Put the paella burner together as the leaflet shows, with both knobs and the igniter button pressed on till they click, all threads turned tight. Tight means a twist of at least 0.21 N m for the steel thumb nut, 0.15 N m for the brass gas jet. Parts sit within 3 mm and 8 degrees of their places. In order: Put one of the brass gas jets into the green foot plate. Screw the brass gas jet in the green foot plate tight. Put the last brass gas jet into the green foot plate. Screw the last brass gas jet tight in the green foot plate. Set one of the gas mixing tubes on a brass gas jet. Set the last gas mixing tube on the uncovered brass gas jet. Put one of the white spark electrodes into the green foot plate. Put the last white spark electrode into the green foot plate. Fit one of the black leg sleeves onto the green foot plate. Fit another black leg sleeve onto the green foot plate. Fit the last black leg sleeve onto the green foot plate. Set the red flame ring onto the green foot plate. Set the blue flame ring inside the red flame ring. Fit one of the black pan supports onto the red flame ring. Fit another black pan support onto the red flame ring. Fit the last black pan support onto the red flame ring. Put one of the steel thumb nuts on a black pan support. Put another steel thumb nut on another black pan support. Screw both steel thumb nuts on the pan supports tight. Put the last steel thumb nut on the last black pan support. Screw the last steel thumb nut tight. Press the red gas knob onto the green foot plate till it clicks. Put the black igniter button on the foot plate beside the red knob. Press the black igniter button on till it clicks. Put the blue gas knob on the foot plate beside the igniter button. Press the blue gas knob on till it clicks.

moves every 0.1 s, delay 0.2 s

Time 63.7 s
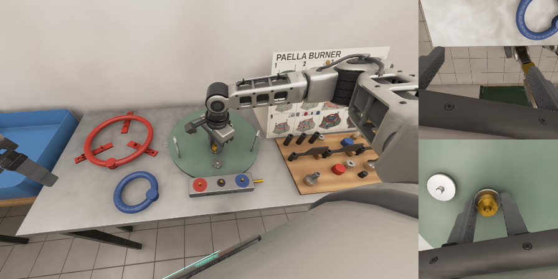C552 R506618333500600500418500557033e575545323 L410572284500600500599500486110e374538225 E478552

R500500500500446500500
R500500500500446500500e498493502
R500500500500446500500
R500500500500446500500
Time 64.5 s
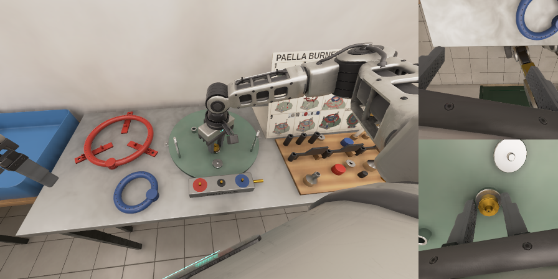C552 R506618334500600500440500420033e574541324 L410573284500600500599500486110e374538225 E478552

hold
hold
R500500500500500500487
hold
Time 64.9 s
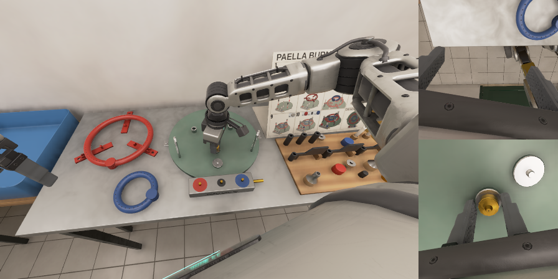C552 R506618334500600500465500406033e573539325 L410572284500600500599500486110e374538225 E478552

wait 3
R500501501500500500494
hold
hold
R500501501500523500500
R500501501500546500500
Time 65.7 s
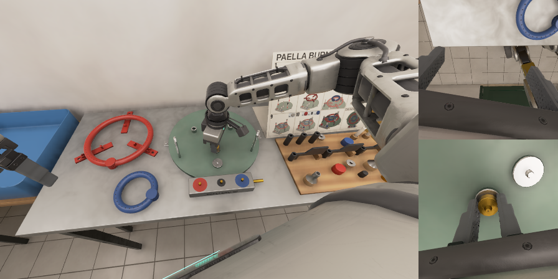C552 R506618334500600500465500406024e573539325 L410572284500600500599500486110e374538225 E478552

R500501501500554500500
R500501501500555500500
R500501501500555500500e501503499
R500501501500555500500
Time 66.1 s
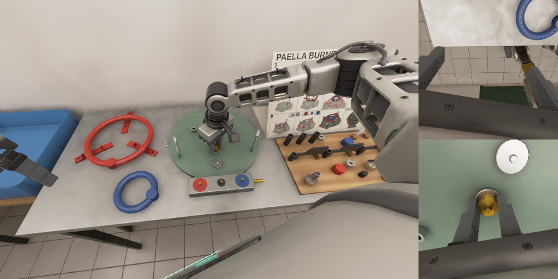C552 R506618333500600500411500455024e574542324 L410572284500600500599500486110e374538225 E478552

R500501501500555500500
R500501501500555500500
R500501501500555500500
R500501501500555500500e501503499
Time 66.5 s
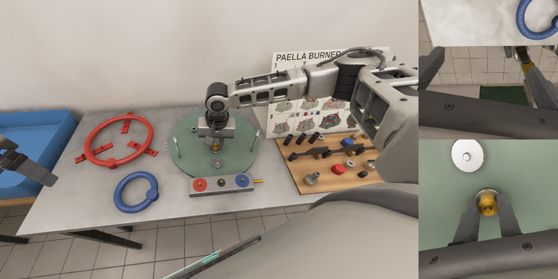C552 R506618333500600500403500525024e574544324 L410573284500600500599500486110e374538225 E478552

R500501501500555500500
R500501501500555500500
R500501501500555500500
R500501501500555500500
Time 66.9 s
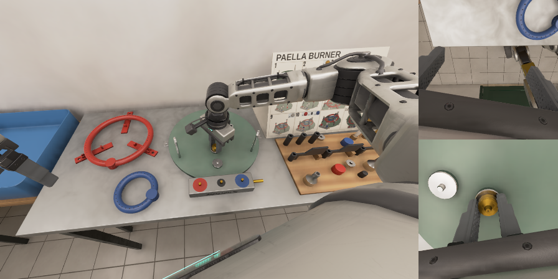C552 R506618333500600500453500588024e575546323 L410573284500600500599500486110e374538225 E478552

R500501501500555500500e500504499
R500501501500554500500
R500501501500554500500
R500501501500555500500
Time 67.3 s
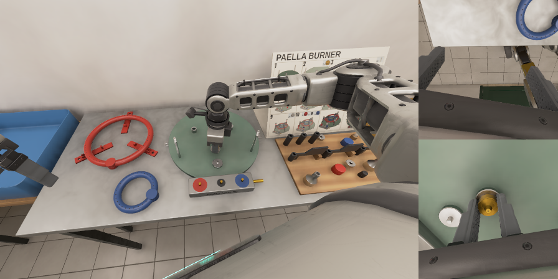C552 R506618333500600500542500591024e575548322 L410572284500600500599500486110e374538225 E478552

R500501501500555500500
R500501501500555500500e500503499
R500501501500555500500
R500501501500555500500
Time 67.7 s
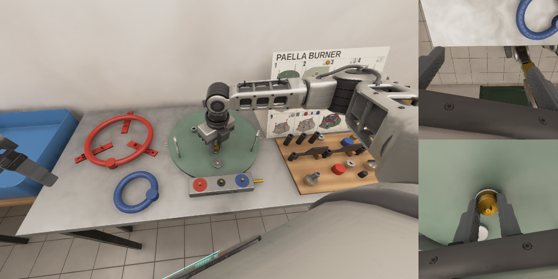C552 R506618333500600500595500531024e576551321 L410572284500600500599500486110e374538225 E478552

R500501501500555500500
R500501501500555500500
R500501501500554500500
R500501501500554500500e500505498
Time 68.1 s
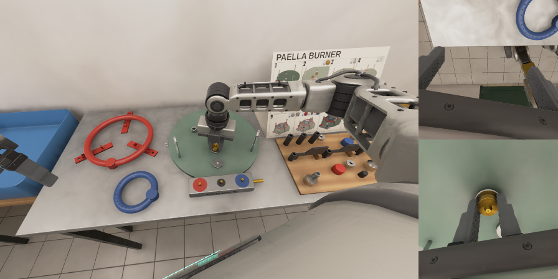C552 R506618333500600500587500451024e576554320 L410572284500600500599500486110e374538225 E478552

R500501501500554500500
R500501501500551500510
R500501501500532500509
hold
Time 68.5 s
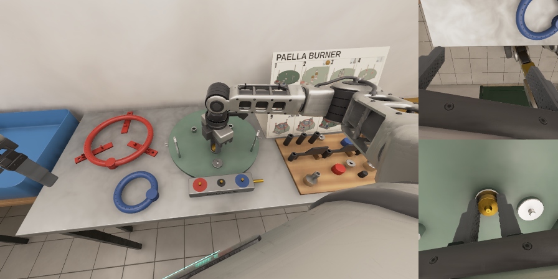C552 R506618334500600500526500403029e576557319 L410572284500600500599500486110e374538225 E478552

hold
R500500500500496500500
R500500500500477500500
R500500500500457500500
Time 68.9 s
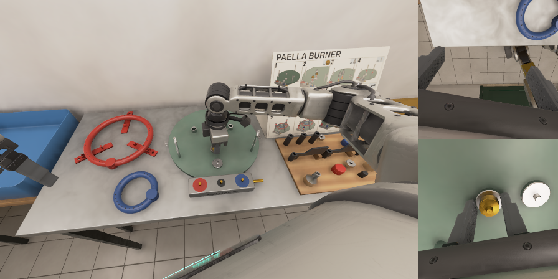C552 R506618334500600500518500402033e576558318 L410572284500600500599500486110e374538225 E478552

R500500499500448500500e500490504
R500500499500446500500
R500500500500446500500
R500500500500446500500
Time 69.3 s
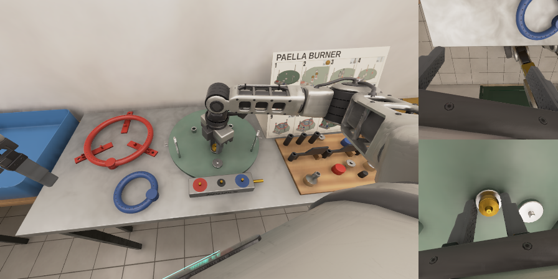C552 R506619333500600500572500431033e576555320 L410572284500600500599500486110e374538225 E478552

R501500501500446500500
R500500501500445500500e499490504
R500500500500446500500
R500500500500446500500
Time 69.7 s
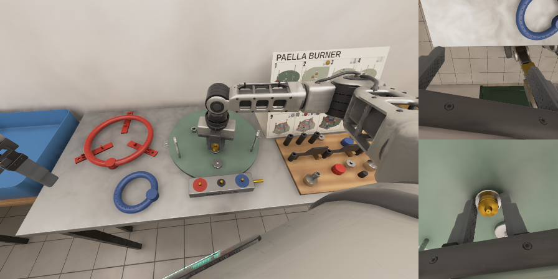C552 R506619334500600500599500516033e576552321 L410573284500600500599500486110e374538225 E478552

R500500500500446500500
R500500500500446499500
R500500500500446499500
R500500500500446500500e499491503
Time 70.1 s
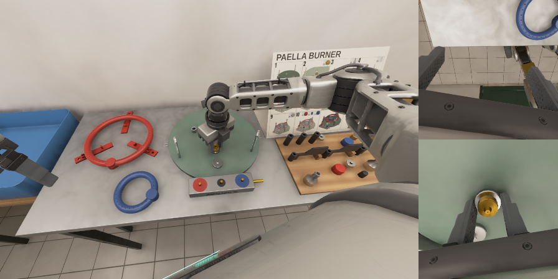C552 R506618334500600500564500577033e575549322 L410572284500600500599500486110e374538225 E478552

R500500500500446500500
R500500500500445500500
R500500500500445500500
R500500500500446500500
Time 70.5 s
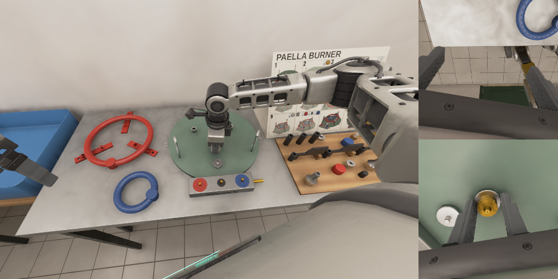C552 R506618334500600500476500597033e575546323 L410572284500600500599500486110e374538225 E478552

R500500500500446500500
R500500500500446500500e499492502
R500500500500446500500
R500500500500446500500
